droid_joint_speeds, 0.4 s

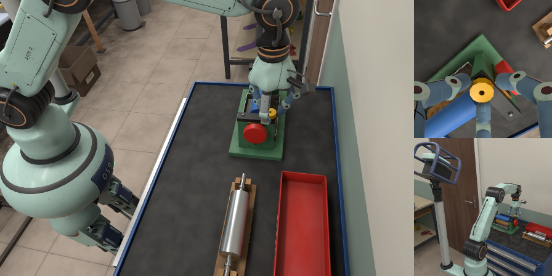R joints 3 36 68 0 72 167, 603 -26 1108, 1 0 -100, -98 -18 -1, 34, tips 0 -25 146, 22 13 146, -22 13 146. Torso joints 319. Base. Camera 542 -523 1572, -13 67 -74, 99 6 -12

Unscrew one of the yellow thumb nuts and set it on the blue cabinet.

[0.00, 0.00, 0.00, 0.00, 0.00, -0.04, 0.85, 0.000, 0.006, 0.000, -0.012, -0.006, 0.000, 0.008, -0.006, 0.000, 0.000, 0.000, 0.000, 0.000]
